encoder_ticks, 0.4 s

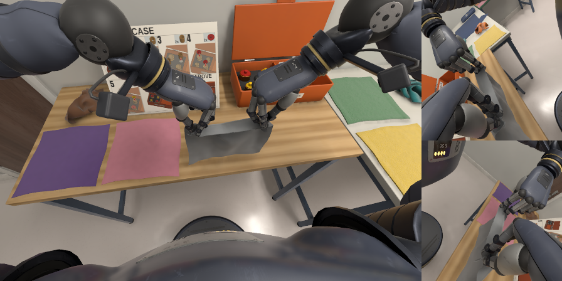R joints 87 68 -65 131 120 -73 -25, 337 -161 1081, 0 0 -100, 0 100 0, 0, tips 14 40 125, 24 48 125, 8 51 126, -10 43 56, -22 42 51. L joints 105 36 -85 126 106 -57 2, 337 -11 1080, 0 0 -100, 0 100 0, 0, tips 13 -37 125, 25 -45 124, 6 -49 126, -10 -43 56, -22 -41 51. Torso joints 679. Base. Head -8 58. Camera 118 -10 1376, 52 -7 -85, -14 -99 0
3036,2825,1307,3542,3408,1216,1762,0,14,40,125,24,48,125,8,51,126,-10,43,56,-22,42,51,3237,2458,1077,3485,3257,1405,2067,0,13,-37,125,25,-45,124,6,-49,126,-10,-43,56,-22,-41,51,679,0,0,2048,1958,2708

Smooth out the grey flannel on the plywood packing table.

2991,2810,1274,3507,3357,1241,1717,0,19,72,110,19,34,118,4,37,118,-10,43,56,-21,42,51,3201,2459,1034,3454,3225,1431,2017,0,18,-68,110,19,-35,119,4,-34,116,-10,-44,56,-21,-41,51,678,0,0,2048,1958,2708
